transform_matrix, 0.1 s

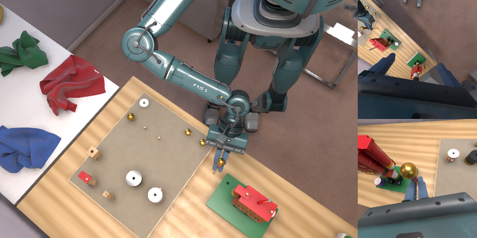R 519 -169 917, 70 -13 -71, -18 -98 0, 7. L 513 205 1315, 0 0 -100, 0 100 0, 110. Base. Camera 685 -266 1767, -34 -4 -94, -10 99 0
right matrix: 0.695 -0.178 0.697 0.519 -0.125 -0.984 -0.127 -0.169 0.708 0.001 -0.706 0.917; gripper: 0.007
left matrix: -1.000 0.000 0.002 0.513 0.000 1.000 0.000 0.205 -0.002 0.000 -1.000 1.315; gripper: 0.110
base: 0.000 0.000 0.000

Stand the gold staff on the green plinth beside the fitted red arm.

right matrix: 0.701 -0.178 0.691 0.532 -0.124 -0.984 -0.128 -0.146 0.703 0.004 -0.712 0.916; gripper: 0.000
